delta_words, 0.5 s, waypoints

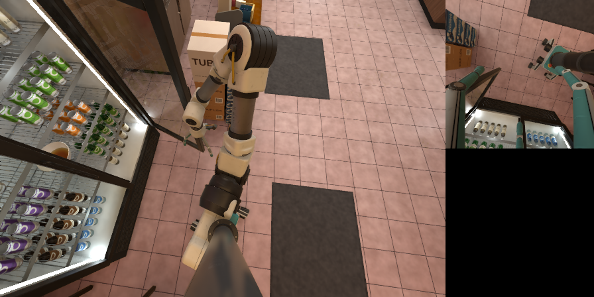R -120 897 380, 0 100 0, -40 0 -92, 175, tips 0 -96 200, 83 48 200, -83 48 200. Base. Head -66 69. Camera 1119, 0 93 36, 100 0 0

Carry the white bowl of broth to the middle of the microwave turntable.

R down 57 tipaway 0 B500500500
